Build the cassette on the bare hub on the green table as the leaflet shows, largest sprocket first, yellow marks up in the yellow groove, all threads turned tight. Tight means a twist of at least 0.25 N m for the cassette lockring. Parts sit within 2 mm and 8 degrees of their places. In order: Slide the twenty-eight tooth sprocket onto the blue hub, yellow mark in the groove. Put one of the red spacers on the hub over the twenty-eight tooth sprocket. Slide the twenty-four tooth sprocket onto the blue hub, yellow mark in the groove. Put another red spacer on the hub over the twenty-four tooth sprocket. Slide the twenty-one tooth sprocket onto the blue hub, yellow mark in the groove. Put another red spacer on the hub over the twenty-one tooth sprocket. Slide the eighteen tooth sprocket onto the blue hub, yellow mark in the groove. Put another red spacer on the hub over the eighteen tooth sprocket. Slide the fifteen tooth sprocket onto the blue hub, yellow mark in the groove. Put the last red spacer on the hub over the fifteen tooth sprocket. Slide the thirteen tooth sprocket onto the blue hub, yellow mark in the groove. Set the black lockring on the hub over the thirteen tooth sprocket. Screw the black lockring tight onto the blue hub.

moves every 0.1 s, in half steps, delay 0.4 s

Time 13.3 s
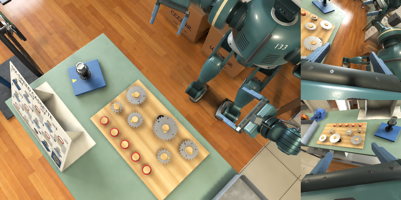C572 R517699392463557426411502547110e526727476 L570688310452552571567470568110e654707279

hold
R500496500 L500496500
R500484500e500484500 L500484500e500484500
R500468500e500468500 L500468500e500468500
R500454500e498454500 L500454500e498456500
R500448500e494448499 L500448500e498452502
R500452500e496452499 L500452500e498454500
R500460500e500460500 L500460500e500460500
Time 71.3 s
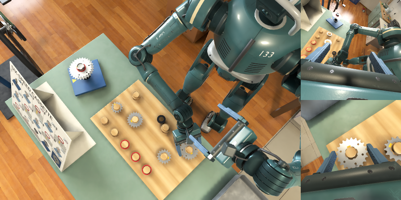C572 R548761276524576440407500463085e491718371 L538662287452552571567470568110e622681256

R496458501500504500500
R484440509500514500500
R467432521500524498500e476474515
R444438539500530500500
R427450554502532500500
R419462562502534500500
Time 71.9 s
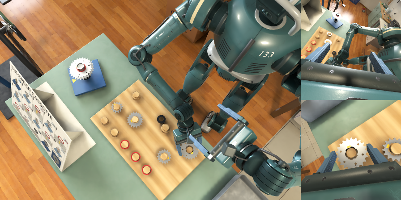C572 R548756276523576440407500464085e490717371 L538662287452552571567470568110e622681256

R415468563502534500500
R415474563500534500500
R412478565500534500500
R412480567502534500500e479470577
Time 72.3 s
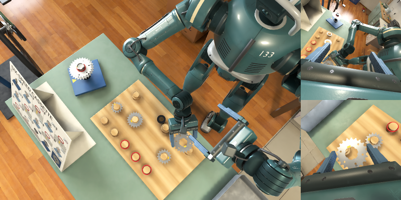C572 R537744284510577437401500484085e484712378 L538662287452552571567470568110e622681256

R412482567502534500500e484466576
R412484567502536500500e489468578
R411486569502536500500e493464578
R411486569500534500500e500464578
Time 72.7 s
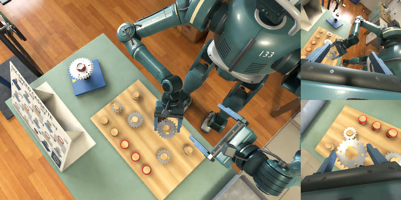C572 R518738297494577436400500509085e478708394 L538662287452552571567470568110e622681256

R410486566500534500500e504466575
R410490566500534500500e508462569
R411490569502534500500
R411490571502534500500
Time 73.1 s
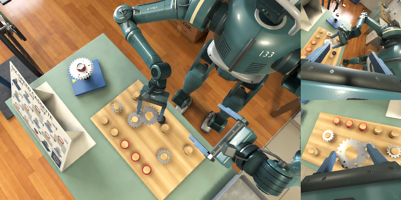C572 R499735311479577440406501534085e476701410 L538662287452552571567470568110e622681256

R411490569500534500500
R411494569500536500500
R411494569500536500500
R411494569500534500500
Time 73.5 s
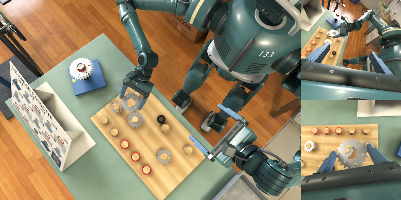C572 R478732326463578449419501559085e478691429 L538662287452552571567470568110e622681256

R413494571502534500500
R413496571502534500500
R413500569500534500500
R413502569500534500500
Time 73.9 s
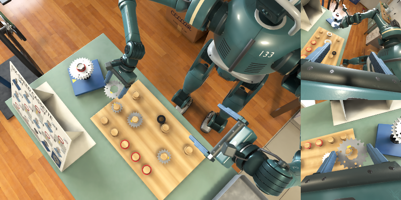C572 R461731339453578458435502576085e480685437 L538662287452552571567470568110e622681256

R416502568500534500500
R423504561500530500500
R436510552500526500500
R457516538500520502500
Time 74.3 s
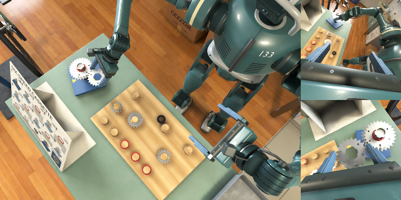C572 R441731353445579472456502590085e483680443 L538662287452552571567470568110e622681256

R475518521500512502500
R490512508
hold
R500500500502500500500
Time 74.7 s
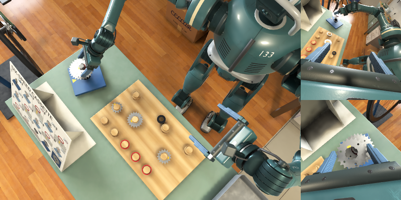C572 R425733365441579484477502597085e484679444 L538662287452552571567470568110e622681256

hold
hold
hold
R502502500
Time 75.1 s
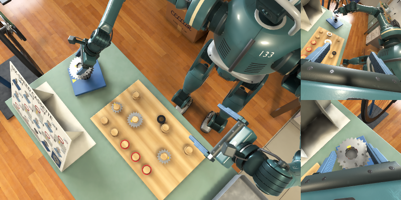C572 R421735368440579487483502598085e484680444 L538662287452552571567470568110e622681256

R502504500
R500506500
R498504500
hold
R500502498
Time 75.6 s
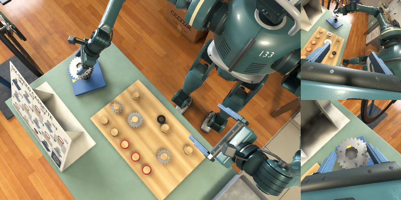C572 R421735368440579488483502598085e484680444 L538662287452552571567470568110e622681256

R502502498
hold
R502500500
R502500502
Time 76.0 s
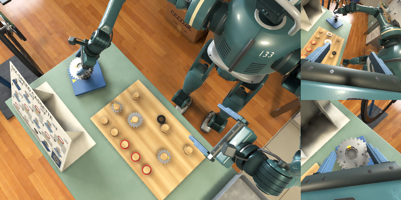C572 R421736368440579488483502598085e483680443 L538662287452552571567470568110e622681256

hold
R500502502
hold
R498500500
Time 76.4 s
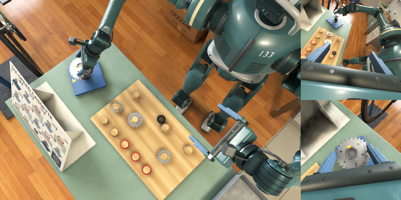C572 R421737367440579488483502598085e483680443 L538662287452552571567470568110e622681256

R498502500
R498502498
R500502498
hold
R502502500
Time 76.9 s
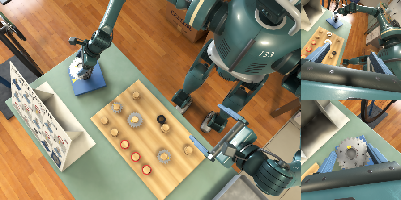C572 R421737368440579488483502598085e483680443 L538662287452552571567470568110e622681256

hold
hold
hold
R500504500
R500510500
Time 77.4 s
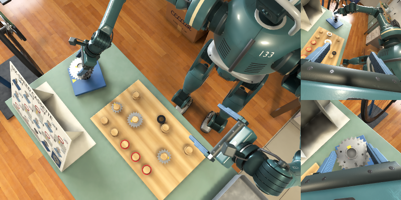C572 R421737368440579488483502598085e483680443 L538662287452552571567470568110e622681256

R500516500
R500514500
R500510500
R500506500500500500512
hold
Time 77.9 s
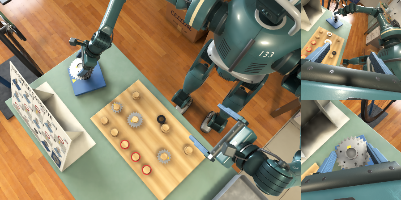C572 R421738368440579488483502598085e483681443 L538662287452552571567470568110e622681256

hold
hold
hold
hold
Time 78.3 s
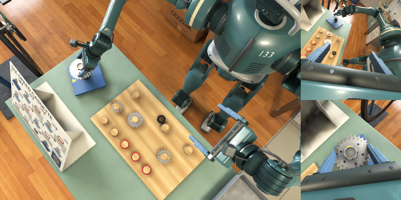C572 R421741368440579488483502598089e483681443 L538662287452552571567470568110e622681256

R500476500
R503456495500496500500
R518458465500488502500
R537480434500480502465
R548496412500474502500
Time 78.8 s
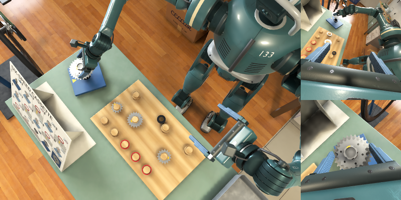C572 R421739368440579488483502598097e483681443 L538662287452552571567470568110e622681256

R553506405500472502500e481528463
R556510402500474502500e479530455
R556512402500474502500
R556516402500472502500
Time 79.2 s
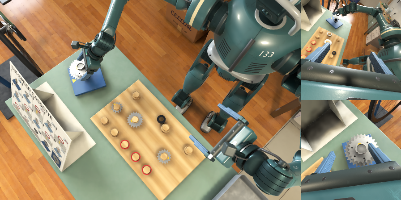C572 R427733359440578481472502596088e483682442 L538662287452552571567470568110e622681256

R554518403499472504500
R554518403497472503500
R556518404498472502500
R556520404500472502500
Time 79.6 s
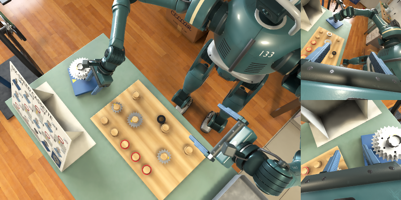C572 R439735338444577470454501589062e478688432 L538662287452552571567470568110e622681256

R555522406500472502500e495526429
R555524406498474500500
R555526406498474502500
R557534408498472502500
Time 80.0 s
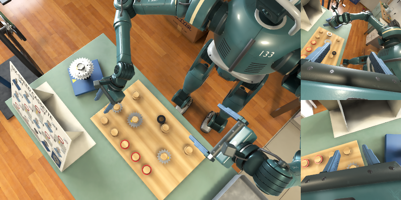C572 R451738318449575458436501577062e476697419 L538662287452552571567470568110e622681256

R554536411498472502500
R546540422500474500500
R538544437500478500500
R525540458498484502500
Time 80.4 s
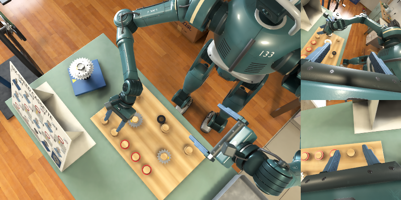C572 R464744298458574448422500563062e476703404 L538662287452552571567470568110e622681256

R515536479498488502500
R506520493
hold
hold
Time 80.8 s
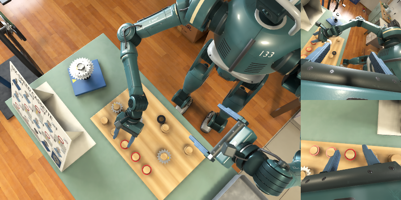C572 R473752282467574441412500548062e479709391 L538662287452552571567470568110e622681256

R498514502
R498528502
R498530502
R498522500
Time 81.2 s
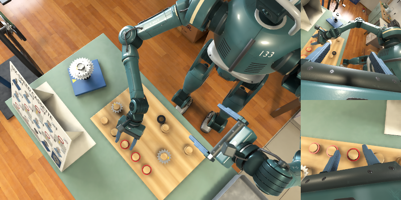C572 R475756281469573439411500545062e481711390 L538662287452552571567470568110e622681256

R500516500
R502512500
hold
R500504500
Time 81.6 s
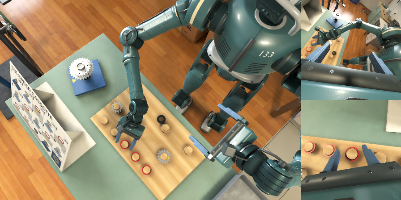C572 R474760281469573439411500545062e482713390 L538662287452552571567470568110e622681256

R500502500500500500469
hold
hold
hold
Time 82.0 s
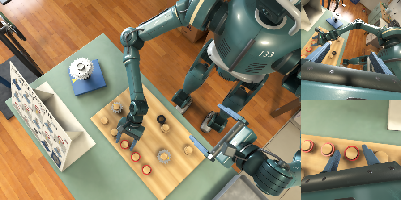C572 R474763281469573439411500545062e482714390 L538662287452552571567470568110e622681256

hold
hold
hold
hold
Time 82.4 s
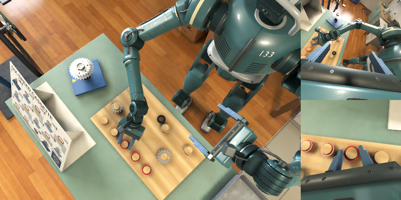C572 R474763281469573439411500545043e482714390 L538662287452552571567470568110e622681256

R500480500e492484500
R498458500
R497436505500502500500
R491424514500506500500
R477424538500510498500
R462432561500512498500
